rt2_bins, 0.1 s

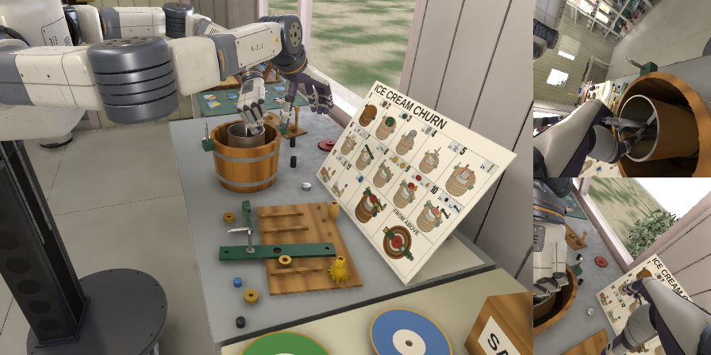R 655 -123 1014, 0 0 -100, 80 60 0, 96, tips 15 -12 123, 21 106 124, 4 106 125, -13 107 122, -28 104 102. L 570 -4 923, 33 -24 -91, 49 87 -5, 2, tips 16 -33 124, 16 -57 126, 7 -44 66, -10 -42 58, -22 -41 53. Base. Camera 431 -895 1341, 15 83 -53, 98 -18 0

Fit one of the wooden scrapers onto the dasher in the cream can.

0 128 128 128 128 128 128 0 128 128 128 128 128 128 128 128 128 128 128 128 128 128 128 128 128 128 128 128 128 254 128 128 128 128 128 128 128 128 128 128 128 128 128 128 128 128 128 128
